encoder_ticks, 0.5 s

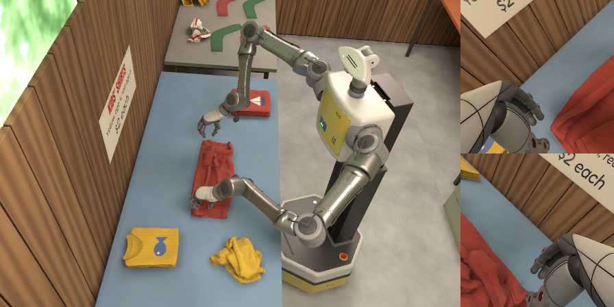R joints 76 79 -120 125 5 -50 117, 570 -339 103, 10 -1 -99, 99 -10 10, 30, tips 15 28 134, 25 74 136, 7 74 135, -11 74 131. L joints 57 42 -69 100 40 -51 45, 701 69 105, 6 -4 -100, -83 55 -8, 30, tips 15 -28 134, 25 -74 135, 6 -74 135, -12 -74 132. Torso joints 743. Base. Camera 946 1076 1590, -22 -63 -74, -96 29 4
2916,2947,682,3468,2105,1476,3381,30,15,28,134,25,74,136,7,74,135,-11,74,131,2693,2530,1259,3186,2498,1471,2560,30,15,-28,134,25,-74,135,6,-74,135,-12,-74,132,743,0,0,2048

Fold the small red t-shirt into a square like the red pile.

3018,3018,606,3402,2179,1742,3173,30,15,28,134,25,74,135,7,74,135,-11,75,131,2765,2636,1233,3256,2745,1515,2328,30,14,-27,134,25,-74,136,6,-74,135,-12,-74,132,742,0,0,2048
